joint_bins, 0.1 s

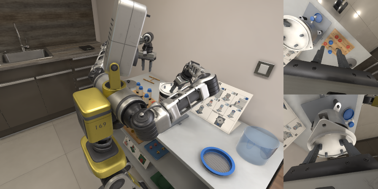R joints 109 8 -112 66 -46 62 133, 515 67 254, -3 45 -89, -100 -6 0, 79. L joints 115 56 -89 104 -70 108 -98, 401 255 353, 0 0 -100, -50 86 0, 40. Torso joints 415. Base. Camera -202 -550 767, 49 69 -53, 83 -56 3

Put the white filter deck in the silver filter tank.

127 128 127 130 127 126 128 159 128 128 128 128 128 128 128 93 128 128 128 128
